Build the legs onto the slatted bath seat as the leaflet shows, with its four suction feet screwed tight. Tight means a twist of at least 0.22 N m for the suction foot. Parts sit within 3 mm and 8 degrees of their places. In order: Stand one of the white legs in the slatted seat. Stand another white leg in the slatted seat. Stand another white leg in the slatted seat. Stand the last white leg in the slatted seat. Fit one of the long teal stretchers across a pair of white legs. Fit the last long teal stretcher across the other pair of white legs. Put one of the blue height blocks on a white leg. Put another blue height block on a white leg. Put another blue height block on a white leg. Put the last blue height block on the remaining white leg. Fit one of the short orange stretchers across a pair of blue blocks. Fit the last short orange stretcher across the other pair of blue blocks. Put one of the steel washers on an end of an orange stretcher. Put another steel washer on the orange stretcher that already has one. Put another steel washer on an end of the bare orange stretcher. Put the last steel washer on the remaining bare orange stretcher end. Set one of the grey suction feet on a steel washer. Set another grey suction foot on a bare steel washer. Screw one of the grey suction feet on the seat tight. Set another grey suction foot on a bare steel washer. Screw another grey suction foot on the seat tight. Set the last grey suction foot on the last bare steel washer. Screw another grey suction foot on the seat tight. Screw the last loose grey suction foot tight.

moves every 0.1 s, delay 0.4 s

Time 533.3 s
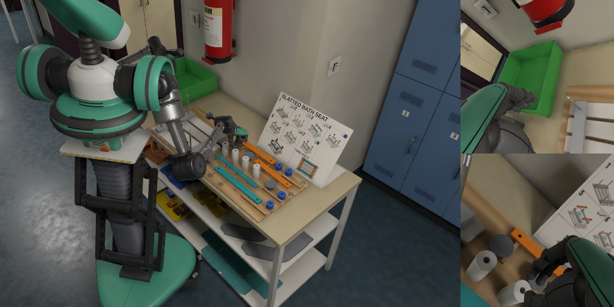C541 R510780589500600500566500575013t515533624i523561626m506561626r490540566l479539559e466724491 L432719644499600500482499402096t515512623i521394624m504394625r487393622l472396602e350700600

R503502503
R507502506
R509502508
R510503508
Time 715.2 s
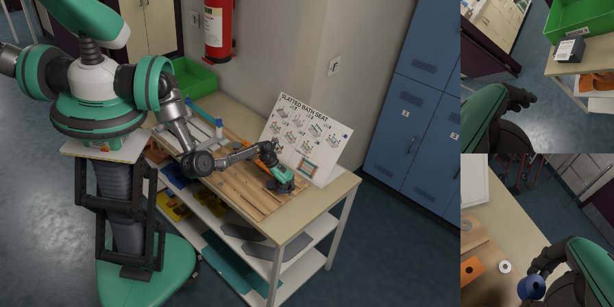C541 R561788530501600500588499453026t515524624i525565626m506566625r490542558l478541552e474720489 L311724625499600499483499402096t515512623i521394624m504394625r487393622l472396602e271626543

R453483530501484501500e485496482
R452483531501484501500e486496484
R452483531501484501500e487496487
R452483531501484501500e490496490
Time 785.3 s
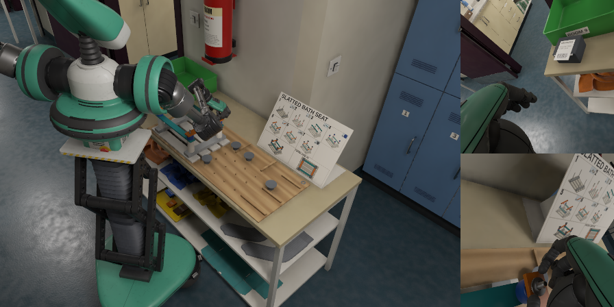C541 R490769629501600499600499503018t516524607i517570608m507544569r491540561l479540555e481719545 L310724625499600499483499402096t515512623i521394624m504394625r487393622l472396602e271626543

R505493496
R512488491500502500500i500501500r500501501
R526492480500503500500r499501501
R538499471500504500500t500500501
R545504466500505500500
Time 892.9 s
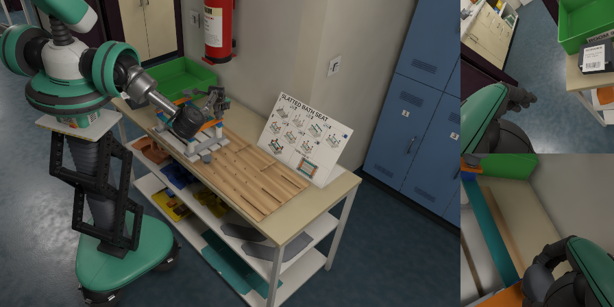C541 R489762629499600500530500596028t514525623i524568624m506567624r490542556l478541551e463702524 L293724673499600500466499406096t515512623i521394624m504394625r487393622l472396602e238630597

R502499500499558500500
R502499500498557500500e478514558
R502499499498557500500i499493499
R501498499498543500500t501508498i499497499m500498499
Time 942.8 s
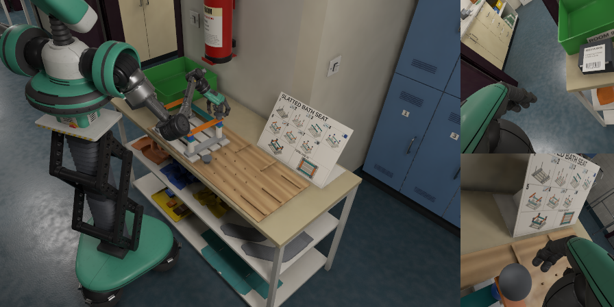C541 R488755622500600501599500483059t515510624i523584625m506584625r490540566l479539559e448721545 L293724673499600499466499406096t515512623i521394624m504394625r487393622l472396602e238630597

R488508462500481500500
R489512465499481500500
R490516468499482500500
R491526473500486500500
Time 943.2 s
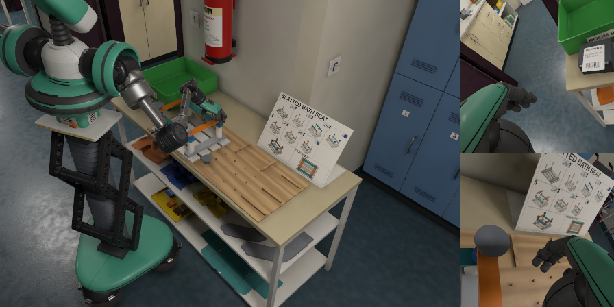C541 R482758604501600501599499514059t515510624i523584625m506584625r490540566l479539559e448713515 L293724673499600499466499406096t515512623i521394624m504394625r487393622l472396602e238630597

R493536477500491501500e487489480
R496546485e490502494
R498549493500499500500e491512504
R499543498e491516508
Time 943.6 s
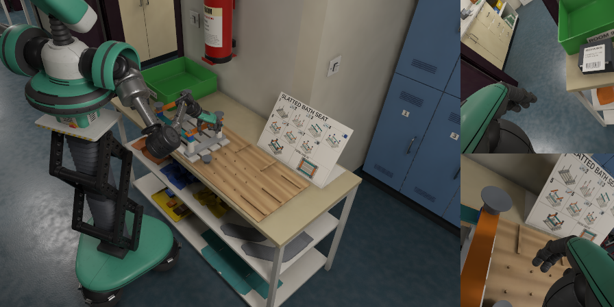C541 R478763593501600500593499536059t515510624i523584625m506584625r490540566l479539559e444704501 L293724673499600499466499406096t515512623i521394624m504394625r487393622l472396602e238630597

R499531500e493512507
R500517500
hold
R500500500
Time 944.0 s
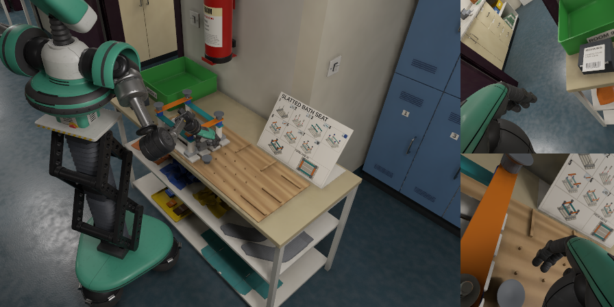C541 R476783588501600500591499541059t515510624i523584625m506584625r490540566l479539559e439706498 L293724673499600499466499406096t515512623i521394624m504394625r487393622l472396602e238630597

hold
R500501500
R500507499
R499513499
R498519499
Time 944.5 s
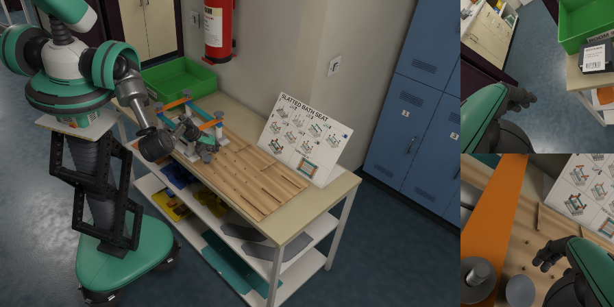C541 R476788588501600500591499541059t515510624i523584625m506584625r490540566l479539559e438707499 L293724673499600499466499406096t515512623i521394624m504394625r487393622l472396602e238630597

R499521500
R500517500
R500512500
R500506500
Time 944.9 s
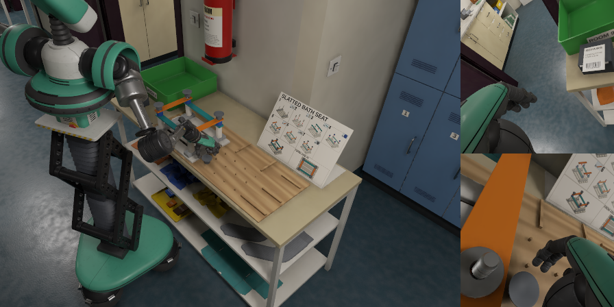C541 R476791587501600500591499541059t515510624i523584625m506584625r490540566l479539559e437709500 L293724673499600499466499406096t515512623i521394624m504394625r487393622l472396602e238630597

hold
hold
Rt500503500i500497500m500497500
Rt500509500i500491500m500492500
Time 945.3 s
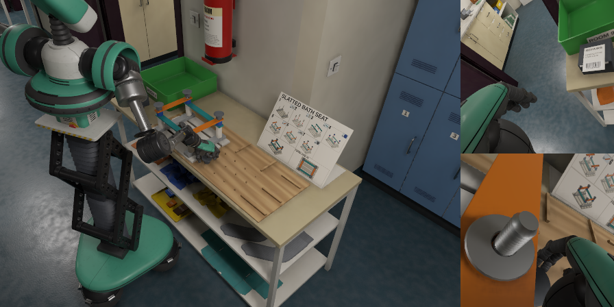C541 R476798587501600500591499541059t515510624i523584625m506584625r490540566l479539559e435712502 L293724673499600499466499406096t515512623i521394624m504394625r487393622l472396602e238630597

Rt500512500i501488500m500488500
Rt500511500i500488500m500488500
Rt500510500i500489500m500488500
Rt500499500i499500500m500501500
Rt501504499i499499499m500502499r500500498l500501499
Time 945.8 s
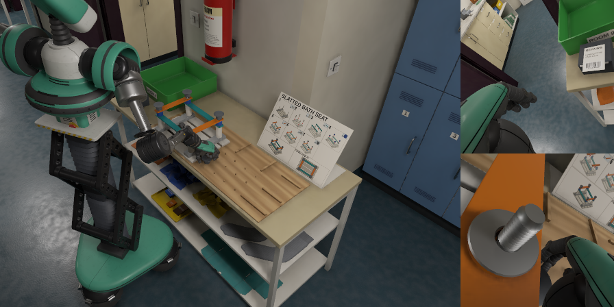C541 R476798587501600500591499541053t515513624i523581625m506581625r490540566l479539559e435712502 L293724673499600499466499406096t515512623i521394624m504394625r487393622l472396602e238630597

Rt501506498m500501498r500500497l501500497
R500498500t501506499i500498500m500499499l501501497
R500491500t500506499i500495499m500496499r500500497
R501482500i500494500r500500497l501500498
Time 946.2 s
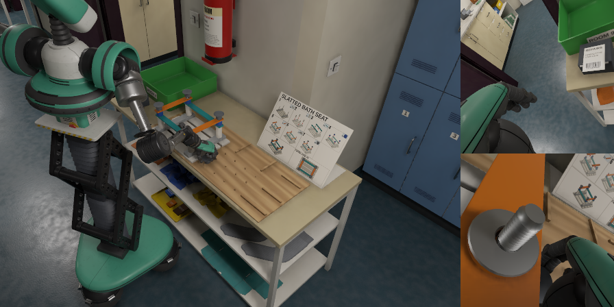C541 R476798587501600500591499541035t515520625i524572626m506568626r490540566l479539559e435712502 L293724673499600499466499406096t515512623i521394624m504394625r487393622l472396602e238630597

R501475500m500497500l500500498e510487492
R501474501t500506500r500500497l500500498e510487492
R500483501i499495499l500500498
R500493500t501508499i499494499m500497500r500501497l500501498
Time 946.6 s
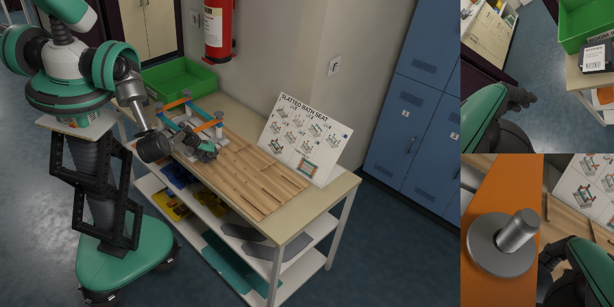C541 R476797587501600500591499541034t516523624i523573625m506570624r490540562l479540556e435712502 L293724673499600499466499406096t515512623i521394624m504394625r487393622l472396602e238630597

hold
hold
R500489500m500497499r499501499l500501499
R500477501
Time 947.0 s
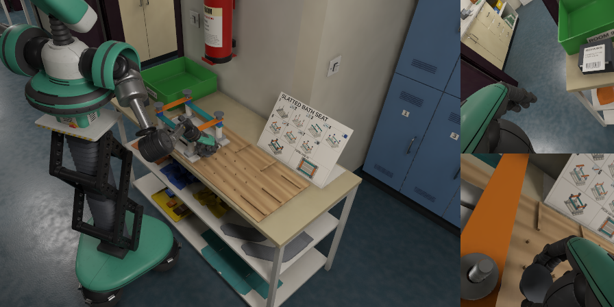C541 R476788588501600501591499541033t515522624i524571625m506569625r491540559l479540553e438707499 L293724673499600499466499406096t515512623i521394624m504394625r487393622l472396602e238630597

R497462503
R492454504500501501500r500501499l500501499e507486492
R485453507499506501500e505495499
R480459511498511502500e502509509
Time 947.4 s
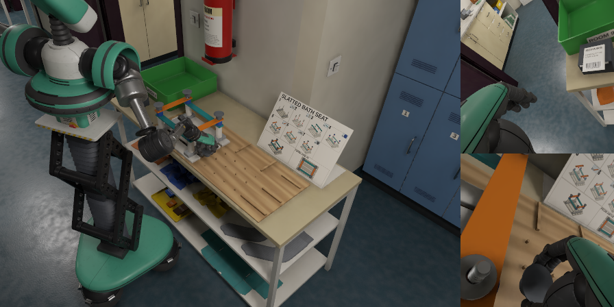C541 R476785588501600501591499541032t515522624i523571625m506568625r490541557l478541552e438706498 L293724673499600499466499406096t515512623i521394624m504394625r487393622l472396602e238630597

R474465516498516502500e499522521
R470470518497518502500e499530531
R468473519497519502500e498533539
R469480518497518502500e496532541
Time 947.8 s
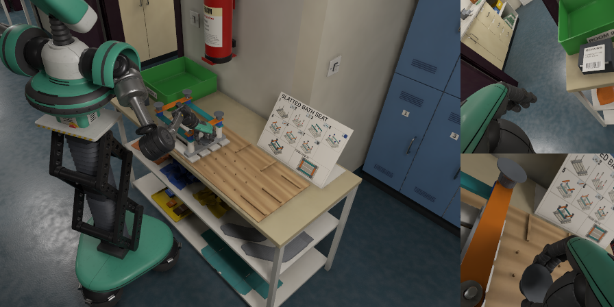C541 R472767589500600500593500536032t515522624i523571625m506568625r490542556l478542551e440704497 L293724673499600499466499406096t515512623i521394624m504394625r487393622l472396602e238630597

R477494513498512502500e494523530
R487508507499506501500e494513515
R494511503e497505505
R498505501
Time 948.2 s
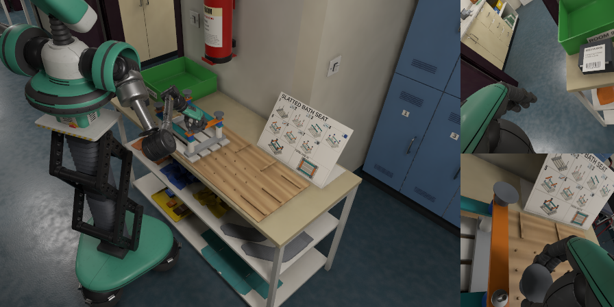C541 R461757595497600498599503515032t515522624i523571625m506568625r490542556l478542551e439713507 L293724673499600499466499406096t515512623i521394624m504394625r487393622l472396602e238630597

hold
hold
R500502501500501500500
R501503501
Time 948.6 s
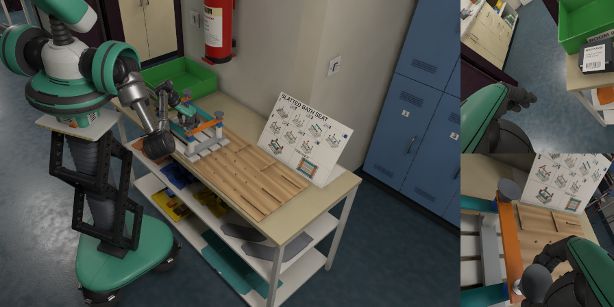C541 R455757599496600497600504504032t515522624i523571625m506568625r490542556l478542551e437719515 L293724673499600499466499406096t515512623i521394624m504394625r487393622l472396602e238630597

hold
R501501500
hold
hold
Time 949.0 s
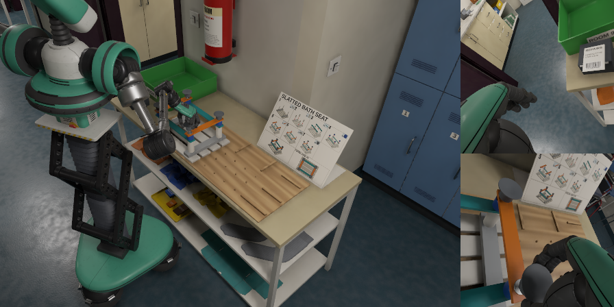C541 R455758599496600497600505503032t515522624i523571625m506568625r490542556l478542551e437719515 L293724673499600499466499406096t515512623i521394624m504394625r487393622l472396602e238630597

R499503500500500499500
R499506499
R499508499
R500508500
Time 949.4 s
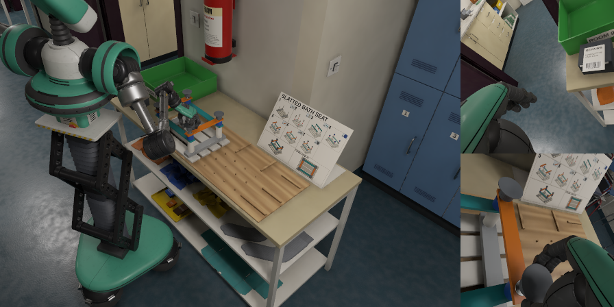C541 R455758599496600497600505503032t515522624i523571625m506568625r490542556l478542551e437719515 L293724673499600499466499406096t515512623i521394624m504394625r487393622l472396602e238630597

hold
R500502500
hold
hold
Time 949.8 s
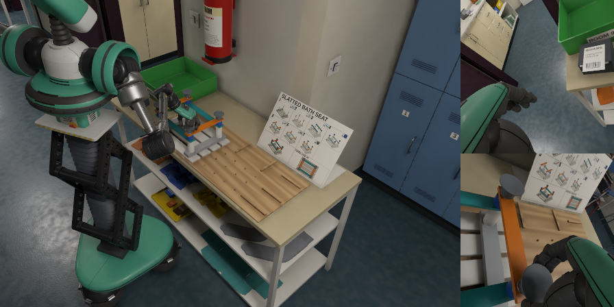C541 R455761599496600497600504503032t515523624i523571625m506568625r490542556l478542551e437719514 L293724673499600499466499406096t515512623i521394624m504394625r487393622l472396602e238630597

Rt501503500i500497500m500499500
Rt500499500i500499500m500499500
Ri500501500m500501500
Rt500499500i500502500m500502500
Rt500498500i500502500m500503500
Rt500497500i500503500m500503500
Rt500491500i500508500m500511500r500500503l501498502
Rt500488500i500511500m500514500r500499504l500499502
Rr500497504l500499504
Rt500495500m500506500r500499505l500499503
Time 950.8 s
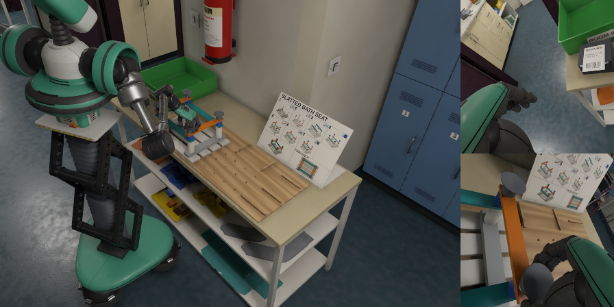C541 R455762599496600497600504503036t515521624i524574626m506570625r490542556l478542551e436719514 L293724673499600499466499406096t515512623i521394624m504394625r487393622l472396602e238630597

Rl501497504
Rr500500504l501498503
R500495500r500500502l501500504
R500486500r500500502l500500502
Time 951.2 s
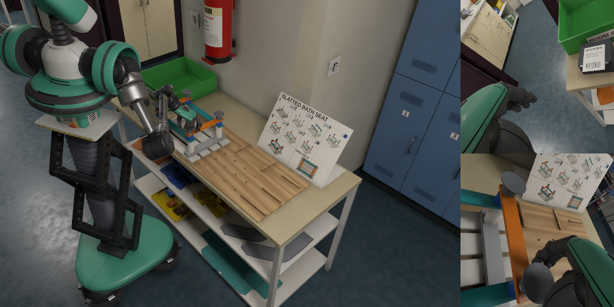C541 R455762599496600497600504503060t515509624i524585626m506584625r490540560l478541554e436719514 L293724673499600499466499406096t515512623i521394624m504394625r487393622l472396602e238630597

R500475500
R501464500r500500501l500500501
R501463500e509500509
R500469500e509500510
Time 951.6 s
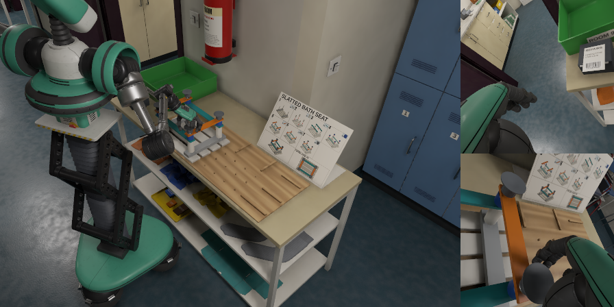C541 R455761599496600497600504503062t515508624i524585626m506585625r490540565l479539559e437719515 L293724673499600499466499406096t515512623i521394624m504394625r487393622l472396602e238630597

R500480500
R500490500
hold
hold
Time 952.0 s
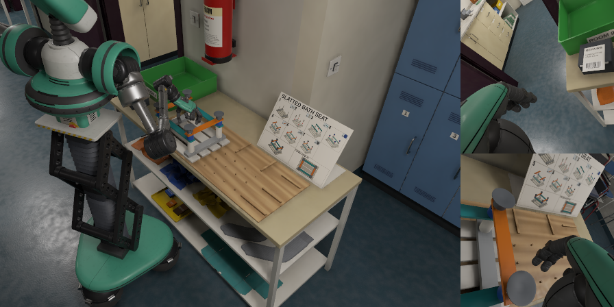C541 R455749599496600497600504503062t515508624i524585626m506585625r490540566l479539560e439719516 L293724673499600499466499406096t515512623i521394624m504394625r487393622l472396602e238630597

hold
B502503501
B506511506
R500500501 B511523512
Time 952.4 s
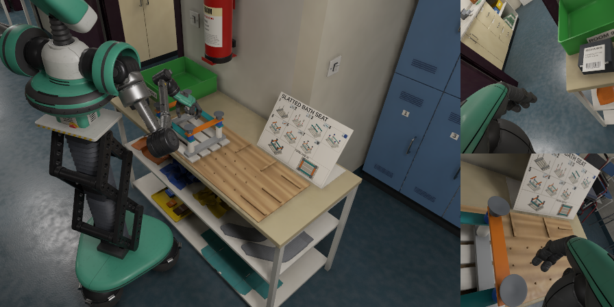C541 R455743599496600497600504503062t515508624i524585626m506585625r490540566l479539560e440720518 L293724673499600499466499406096t515512623i521394624m504394625r487393622l472396602e238630597

B516535518
B521545523
B525552527
B527558530
B528560531
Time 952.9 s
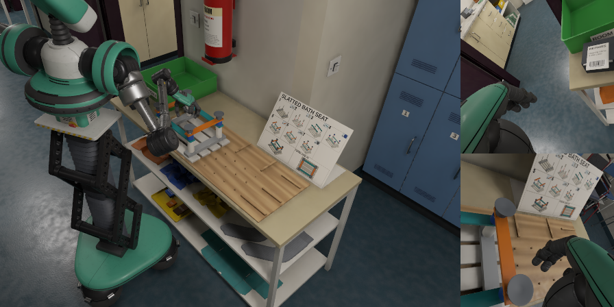C541 R451744605496600497600504505062t515508624i524585626m506585625r490540566l479539560e435720527 L288723675499600500468500405096t515512623i521394624m504394625r487393622l472396602e230630600

B528560531
B527556529
B524551527
B520542522
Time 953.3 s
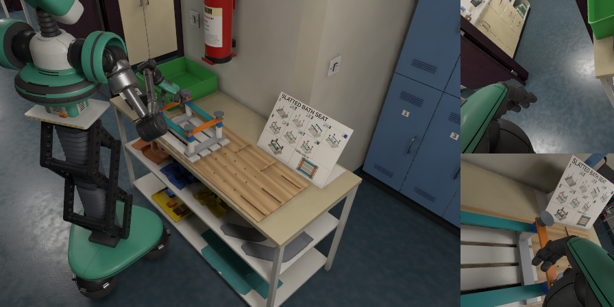C541 R429744631497600496599504513062t515508624i524585626m506585625r490540566l479539560e420720552 L260724688499600499476499403096t515512623i521394624m504394625r487393622l472396602e210630608

B515532517
B510520510
hold
hold
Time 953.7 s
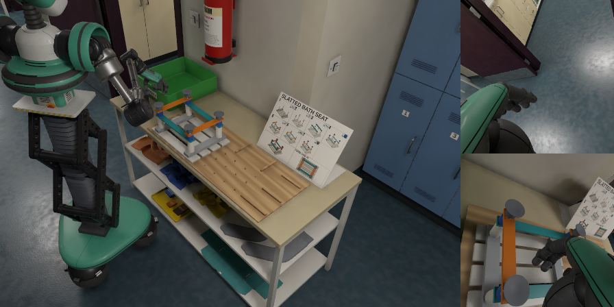C541 R405743654497600496598503521062t515508624i524585626m506585625r490540566l479539560e404720574 L233724698500600499483499401096t515512623i521394624m504394625r487393622l472396602e191630613

hold
hold
hold
hold
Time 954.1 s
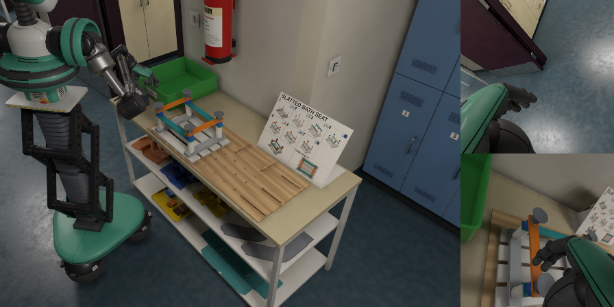C541 R398743661498600496597503523062t515508624i524585626m506585625r490540566l479539560e400720579 L224724700500600499486499401096t515512623i521394624m504394625r487393622l472396602e186630614

hold
hold
hold
R511501503500498500500t500499500i500501500m500501500
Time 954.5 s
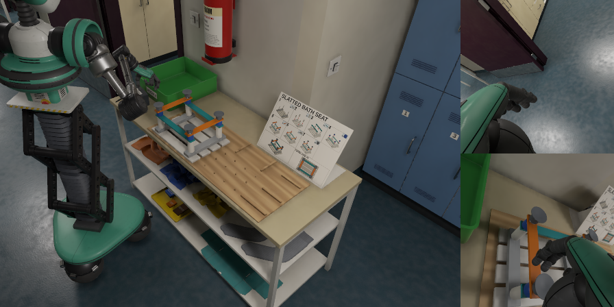C541 R399744660497600496597504523062t515508624i524585626m506585625r490540566l479539560e400720578 L225724700499600499486499401096t515512623i521394624m504394625r487393622l472396602e186630614

R521503508501495500500
R533505513501492500500
R543507515501490499500
R549507517502489499500
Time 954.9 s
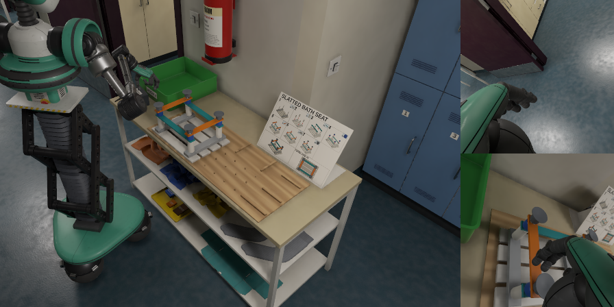C541 R399744660497600496597504523062t515508624i524585626m506585625r490540566l479539560e400720578 L225724700499600499486499401096t515512623i521394624m504394625r487393622l472396602e186630614

R551507518503488499500e515486495
R551508518502488499500e515486498
R551508518502488499500e514488501
R550506518503489499500e513489504
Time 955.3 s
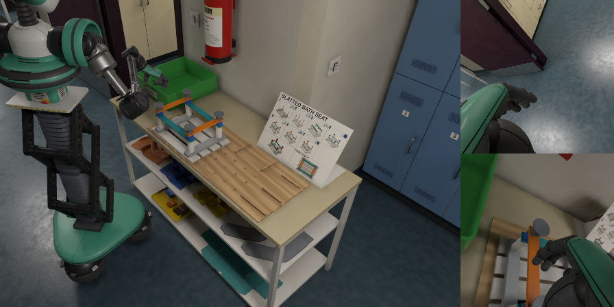C541 R413746665498600496594503535063t515508624i524586626m506586625r490540566l479539560e405715575 L225724700499600499486499401096t515512623i521394624m504394625r487393622l472396602e186630614

R548507517503489499500
R536510513502492499500
R522513508501495499500
R509510503
